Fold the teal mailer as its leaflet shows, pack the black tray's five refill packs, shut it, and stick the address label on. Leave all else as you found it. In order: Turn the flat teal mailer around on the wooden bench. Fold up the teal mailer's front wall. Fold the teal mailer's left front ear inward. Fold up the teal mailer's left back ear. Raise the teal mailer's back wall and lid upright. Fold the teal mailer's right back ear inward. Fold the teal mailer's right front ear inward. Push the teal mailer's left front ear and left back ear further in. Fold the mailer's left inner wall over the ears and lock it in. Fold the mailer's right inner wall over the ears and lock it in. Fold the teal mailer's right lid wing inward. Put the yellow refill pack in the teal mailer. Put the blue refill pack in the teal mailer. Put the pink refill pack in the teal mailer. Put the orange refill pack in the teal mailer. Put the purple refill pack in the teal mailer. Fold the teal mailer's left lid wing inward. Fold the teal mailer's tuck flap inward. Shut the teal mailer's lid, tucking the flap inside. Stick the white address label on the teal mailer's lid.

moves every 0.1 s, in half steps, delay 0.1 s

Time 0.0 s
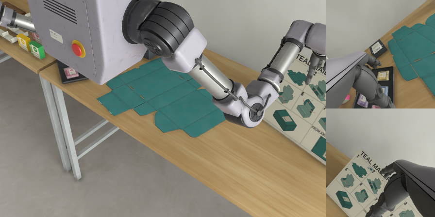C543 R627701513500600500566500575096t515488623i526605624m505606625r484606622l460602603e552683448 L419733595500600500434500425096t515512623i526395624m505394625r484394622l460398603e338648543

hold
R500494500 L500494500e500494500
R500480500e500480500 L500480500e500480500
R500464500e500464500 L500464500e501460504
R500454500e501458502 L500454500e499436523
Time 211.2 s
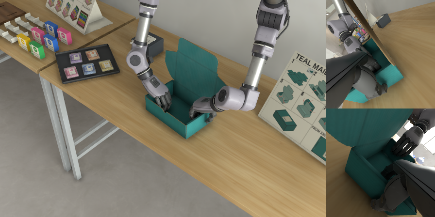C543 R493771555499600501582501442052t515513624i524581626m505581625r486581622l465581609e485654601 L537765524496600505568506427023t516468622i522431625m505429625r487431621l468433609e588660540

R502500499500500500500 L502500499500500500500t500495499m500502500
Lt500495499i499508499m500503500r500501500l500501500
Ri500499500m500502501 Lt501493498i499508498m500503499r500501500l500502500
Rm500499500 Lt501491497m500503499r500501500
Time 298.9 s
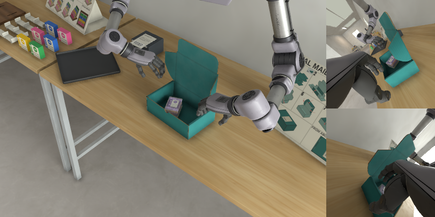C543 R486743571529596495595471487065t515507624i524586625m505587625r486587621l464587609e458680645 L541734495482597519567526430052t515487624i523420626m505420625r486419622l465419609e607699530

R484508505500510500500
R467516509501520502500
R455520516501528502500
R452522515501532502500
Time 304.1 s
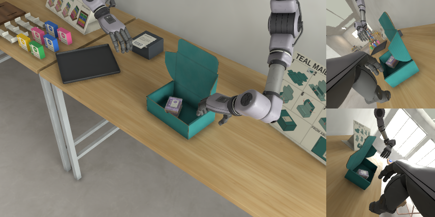C543 R456716579518597482566474430065t515507624i524586625m505587625r486587621l464587609e449622656 L541734495482597519567526430052t515487624i523420626m505420625r486419622l465419609e596662528

L506500508500496500500 B502502491
L508500507500496500500 B502502490
L509500508500496500500 B502503489
L512500509500494500500 B502504488
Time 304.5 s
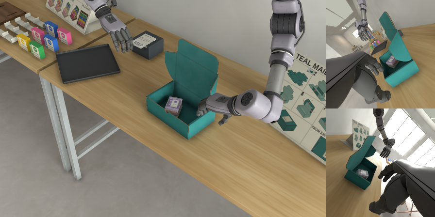C543 R457716581517597481564475427065t515507624i524586625m505587625r486587621l464587609e452622657 L541734495482597519567526430052t515487624i523420626m505420625r486419622l465419609e598661528

L513500511500494500500 B503504486
L513500511500494500500 B503504484
L510498510500494500500 B503504483
L515500514500492500500 B503504482
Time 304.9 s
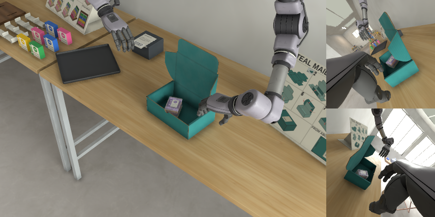C543 R458716582516597480561475425065t515507624i524586625m505587625r486587621l464587609e457622659 L541734495482597519567526430052t515487624i523420626m505420625r486419622l465419609e601661526

L515500514500492500500 B503505482
L515500514500492500500 B504505481
L517500513500492500500 B504505480
L516500515500492500500 B504506478
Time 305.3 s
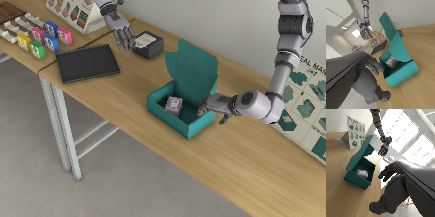C543 R460716584515597480557474422065t515507624i524586625m505587625r486587621l464587609e463622661 L541734495482597519567526430052t515487624i523420626m505420625r486419622l465419609e604659523

L517500517500492500500 B504506478
L519500516500490500500 B504506477
L516500515500490500500 B505506477
L517500517501490502500 B505506477
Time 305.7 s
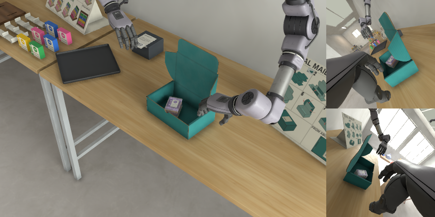C543 R462716586514597479551474418065t515507624i524586625m505587625r486587621l464587609e471622663 L541734495483597519567526430052t515487624i523420626m505420625r486419622l465419609e607658519

L519500516501490502500 B504506477
L520500517500490500500 B504506476
L520500517500490500500 B505506475
L517500517500490500500 B505506476
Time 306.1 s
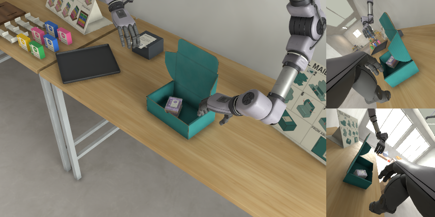C543 R465716588512597477544474414065t515507624i524586625m505587625r486587621l464587609e480622664 L541734495482597519567526431052t515487624i523420626m505420625r486419622l465419609e611655515

L519500519500490500500 B505506476
L520500517500492500500 B504506476
L519500516498492501500 B504507475
L519500516498490501500 B505507476
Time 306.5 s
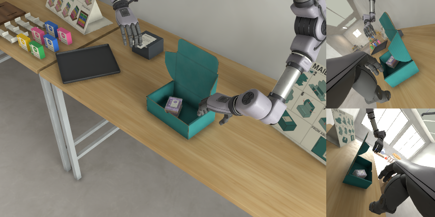C543 R468716590510597477537474411065t515507624i524586625m505587625r486587621l464587609e488622664 L541734495482597519567526430052t515487624i523420626m505420625r486419622l465419609e613652510

L519500516500490500500 B505506477
L516500515500490500500 B504506477
L517500517500490500500 B504506477
L519500516500492500500 B504505479
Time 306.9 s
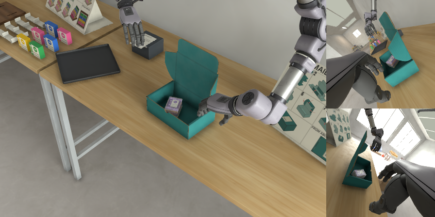C543 R471716592509597476532475409065t515507624i524586625m505587625r486587621l464587609e496622664 L541734495482597518567526431052t515487624i523420626m505420625r486419622l465419609e615649505

L513500515500492500500 B504505479
L513500515500492500500 B504505480
L515500514500492500500 B504505481
L514500512500492500500 B503505482
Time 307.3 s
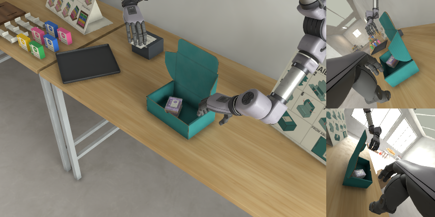C543 R474716593507597476526474407065t515507624i524586625m505587625r486587621l464587609e503622664 L541734495482597518567526431052t515487624i523420626m505420625r486419622l465419609e616646501

L514500512500494500500 B503505483
L514500512500494500500 B503504484
L510500510500494500500 B503504486
L510500510501494502500 B503503487
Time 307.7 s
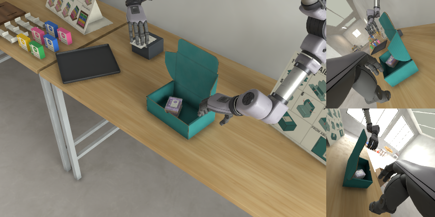C543 R476716594506597475521474406065t515507624i524586625m505587625r486587621l464587609e509622663 L541734495482597518567525431052t515487624i523420626m505420625r486419622l465419609e616644497

L510500507500496500500 B502503488
L509500508500496500500 B502503489
L508500507500496500500 B502503490
L505500504500496500500 B501502492
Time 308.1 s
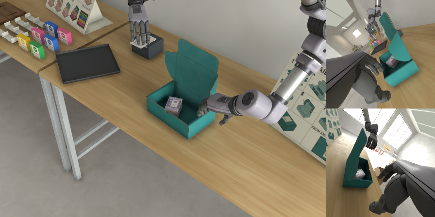C543 R477716594505597475518475405065t515507624i524586625m505587625r486587621l464587609e513622662 L542734495482597519567526431052t515487624i523420626m505420625r486419622l465419609e616643495

L504500505 B501501494
L505500506 B501501495
L501500502500498500500 B501501497
L503500500 B500501498
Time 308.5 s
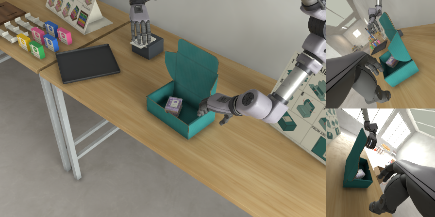C543 R478716594505597475516475405065t515507624i524586625m505587625r486587621l464587609e514622662 L541734495482597519567526431052t515487624i523420626m505420625r486419622l465419609e615642494

hold
hold
hold
R498534501t500502500i500498500m500499500r500498500l500498500 L482514516495510496500
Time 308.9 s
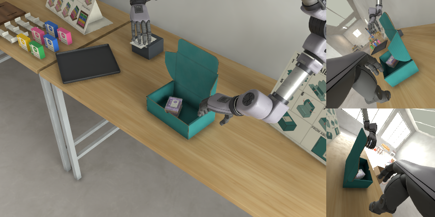C543 R478716595505597475516475405065t515507624i524586625m505587625r486587621l464587609e515622662 L542734495482597519567526431052t515487624i523420626m505420625r486419622l465419609e616642494

R498570504t500506500i499495500m500495500r500495500l501495500 L465530533490520493500
R499592506500502500500i499494500l501495500 L450540547486526491500
R510596507500502500500t500504500m500495500r500496500 L449544559483526487500
R541586512500504500500t500507500i500497500m500499500 L452548577481518484500
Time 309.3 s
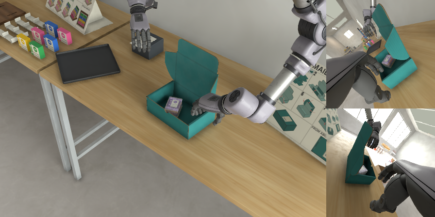C543 R479732596504597475515474405055t515512624i524581625m505582625r486582621l465582609e519637650 L534741503490599512557516420052t515487624i523420626m505420625r486419622l465419609e604650502

R572562517500506500500t499500500i500499500m500499500 L463550584479508485500
R595540525502508499500t499500500i500501500m500499500 L478568568482502489500
R598526522503508500500t500498500i500501500 L490586540487500492500
R585518517501508502500 L496582518491500494500
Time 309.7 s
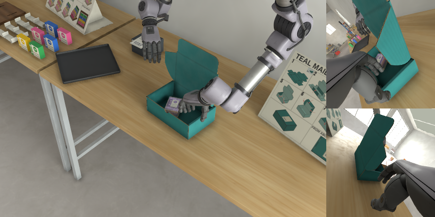C543 R497745600503597475510474404052t515514624i524580625m505580625r486581621l465581609e530638644 L527757518501600498553498416052t515487624i523420626m505420625r486419622l465419609e591655514

R564512513500506500500 L499562508
R533506508 L500534503
R511500502
L500500500499500498500
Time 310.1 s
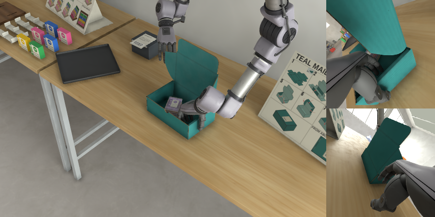C543 R506746602502597474507474404052t515513624i524580625m505580625r486581621l465581609e535637642 L527766519502600496553495416052t515487624i523420626m505420625r486419622l465419609e586657512

hold
L498500501500500500500
hold
L500502500
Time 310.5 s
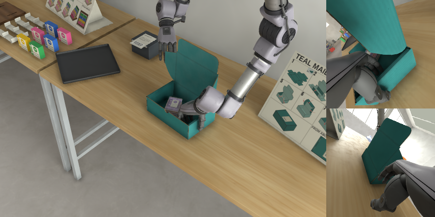C543 R506746602502597474507474404052t515513624i524580625m505580625r486581621l465581609e535637643 L527766519503600496553495415052t515487624i523420626m505420625r486419622l465419609e586657513

L500512500
L500524500
L500530500
L500528500
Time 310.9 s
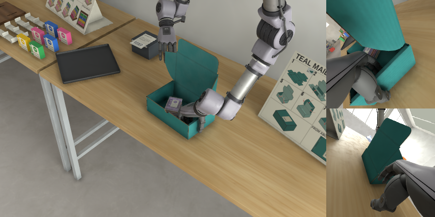C543 R506746602502597474507474404052t515513624i524580625m505580625r486581621l465581609e535637643 L527770519503600496553495415052t515487624i523420626m505420625r486419622l465419609e582659511

L500516500
L500512497
Li500498501m500498501
Li500497501m500497501
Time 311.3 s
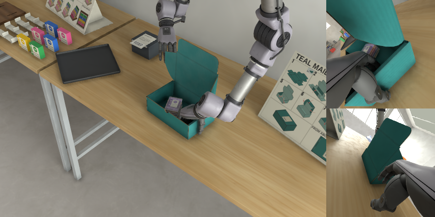C543 R506746602502597474507474404052t515513624i524580625m505580625r486581621l465581609e535637642 L527771519502600498553497415051t515487624i523422625m505421625r486419622l465419609e581659510

R495500496
R479500478
R462500456 Lm500496501
R455500441498494501500 Li500496500
R455500439498488501500
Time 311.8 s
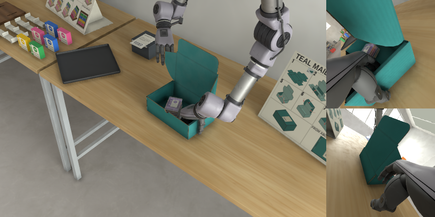C543 R501747595502597474508474404052t515513624i524580625m505580625r486581621l465581609e532640640 L527771519502600498553497415051t515487624i523421625m505421625r486419622l465419609e581659510

R465498449500480500500
R477498462500474500500m500503500 Li500496501m500496502
R484498472499470498500m500504501 Lm500495502
R487498472499470498500m500504500 Li500495501
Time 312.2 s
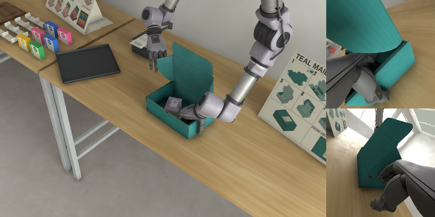C543 R494747585507597475526474407051t515513624i524580625m505579625r486580621l465581609e525646637 L527771519502600497553497415051t515487624i523421625m505421625r486419622l465419609e581659510

R490498473500470500500m500504500
R492500476500470500500 Li500495501m500494502
R493500478500470500500
R495500479500472500500
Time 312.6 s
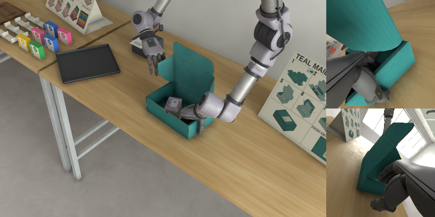C543 R492747580512596476544474414052t515513624i524580625m505581625r486580621l465581609e519650633 L527771519502600498553497415051t515487624i523421625m505421625r486419622l465419609e581659510

R497500480502472499500
R497500480502470499500 Li500495501m500494502
R500498483500472500500
R501500482500470500500
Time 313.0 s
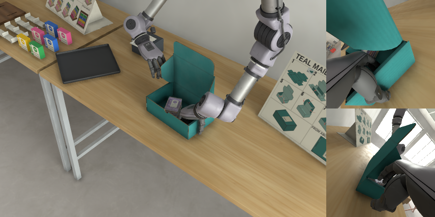C543 R492747576517597480562474426053t515513624i524580625m505581625r486580621l465581609e515654629 L527771519502600498553497415052t515487624i523420626m505420625r486419622l465419609e582659510

R506500478500470500500 Li500494501m500494502
R508500474500472500500
R512500476502472499500m500500501
R512500476502470499500 Lm500494501
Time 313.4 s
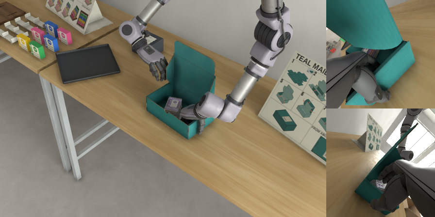C543 R494747570521596484578473443053t515513624i524580625m505582625r486580621l465581609e512657622 L527771519502600498553497415052t515487624i523420626m505420626r486419622l465419609e582659510

R512498476500470500500 Li501494500
R515498477501472502500m500500499
R517500480501476502500 Lm500494501
R520500483500480500500
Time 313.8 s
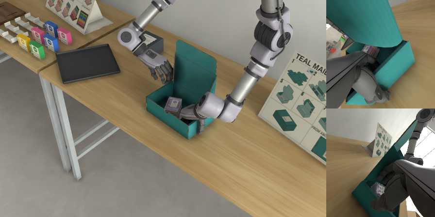C543 R498746565524597489588474461052t515513624i523579625m505580625r486580621l465581609e512660614 L527771519502600498553497415052t515487624i524420626m505419625r486419622l465419609e582659510

R513500491
hold
R500500503502500499500i500503500m500499500 Li500495499
hold
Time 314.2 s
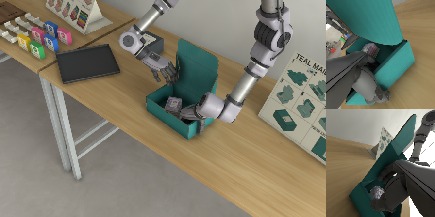C543 R500746564524596490590474465051t515513624i523578625m505581625r486581621l465581609e513660612 L527771519502600498553497415053t515487624i524420626m505419625r486419622l465419609e582659510

Ri500503500
R501500502i500503500
R500500503i500504500 Li500495501
R489500508500510500500
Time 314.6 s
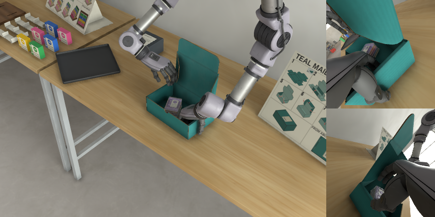C543 R499746564525596491590473465051t515513624i523579625m505580625r486581621l465581609e513660612 L527771519502600497553497415053t515487624i524419625m505419624r486419622l465419609e582659510

R473500515500522500500 Lm500495503
R460498520501530502500 Li500496501
R450492517501532502500i500502501
R434476498501528504500i500499500
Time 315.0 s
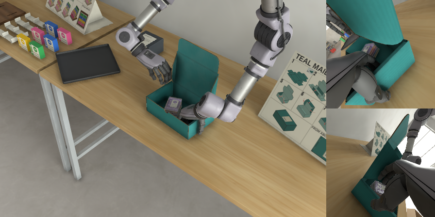C543 R490745567522597486580474446053t515513624i524583626m505580625r486581621l465581609e509659618 L527771519502600497553497415052t515487624i524420625m505420625r486419622l465419609e582659510

R424458484502524506500i500498500m500501500
R435444488500524503500i500498500 L500512500496500498500
R455438506497528500500
R480438530492530493500i500499500
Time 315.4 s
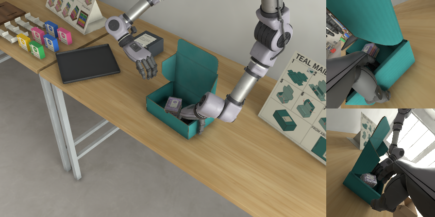C543 R478734565517597482570475433053t515513624i524581626m505581625r486581621l465581609e506656625 L527771519502600498553497415052t515487624i524420626m505420625r486419622l465419609e582659510

R501440546487530489500 Lm500494502
R515444551486530491500
R522446551485530489500
R535454548485530489500
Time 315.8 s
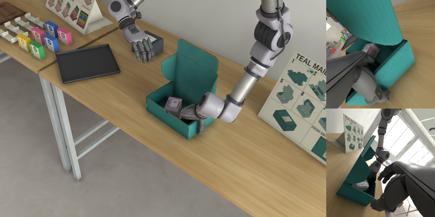C543 R480721574520593469551463422052t515513624i523580626m505581625r486581621l465581609e510645642 L527771519502600498553497415052t515487624i524420626m505420625r486419622l465419609e582659510

R552462544484530492500
R574470540482530493500
R588478535482530493500
R592486531484530495500
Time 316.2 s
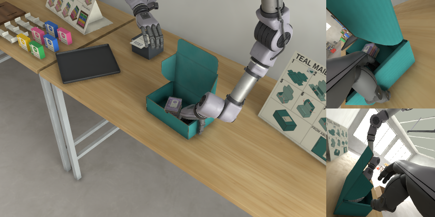C543 R494714582517587454530451418052t515513624i523580626m505581625r486581621l465581609e524632653 L527771519502600498553497415052t515487624i524420626m505420625r486419622l465419609e582659510

R591486530485528496500
R578488525486524498500
R557492517490518497500
R531496509493508498500
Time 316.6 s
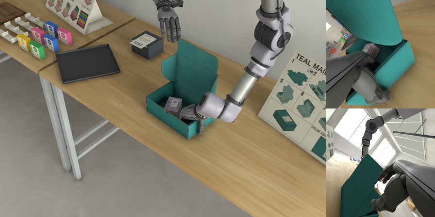C543 R512711587509581442513441420052t515513624i523580626m505581625r486581621l465581609e540623652 L527771519502600498553497415053t515487624i524419626m505419625r486419622l465419609e582659510

R509498506497502500500
R498500501
Li500496500
Ri500501500
Rt516506501i501510500m500504501r500501500
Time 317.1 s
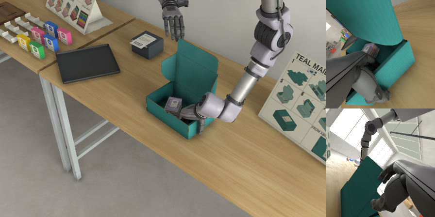C543 R512711588509581442513441420052t515513624i524580626m505581625r486581621l465581609e541622652 L527771519502600498553497415052t515487624i524420625m505420625r486419622l465419609e582659510

Rt542529493i503529495m500520502r499512501l499503499
Rt552552477i505547483m500542497r497535497l497515496
Rt534567460i505547475m500559482r495552484l494526489
Rt500563457i503528482m500544481r496543480l493530483
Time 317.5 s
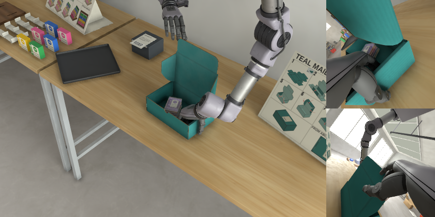C543 R512711588509581442513441420049t573563603i528628611m505626622r483617618l461597605e541622652 L527771519502600497553497415052t515487624i524420625m505420625r486419622l465419609e582659510

Rt483540472r498522486l495524481
Rt484518489i501506493m500510491r499510491l497514487
Rt492505498m500507493r499507493
R503500498t496502499
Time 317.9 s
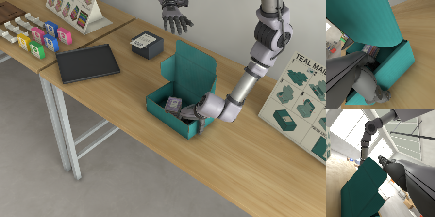C543 R512711587509581442513441420028t558602575i530641599m505650606r480641602l456621587e541622652 L527771519502600497553497415052t515487624i524420625m505420625r486419622l465419609e582659510

R523504478i500501499l500501499
R545508457502500499500
R561510441502498499500
R565514433
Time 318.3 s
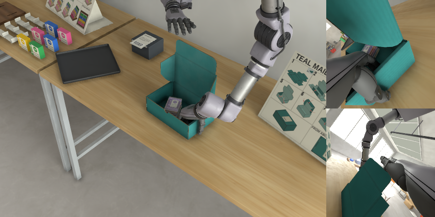C543 R521713579509581442513441420029t555604574i530643597m505653602r480645598l456622585e549624645 L527771519502600497553497415052t515487624i524420625m505420625r486419622l465419609e582659510

R556522434
R542528442
R512526452
R483520463
